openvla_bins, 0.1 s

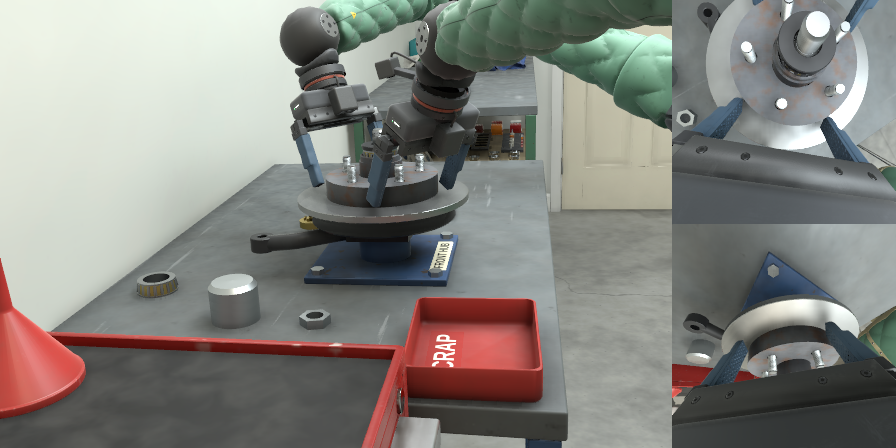R 23 -78 1133, 30 95 -10, 84 -21 50, 110. L 100 -49 1018, -17 77 61, 84 -21 50, 110. Camera 373, -7 -96 -29

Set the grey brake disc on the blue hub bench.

130 128 126 128 128 128 255 127 127 130 128 128 128 255
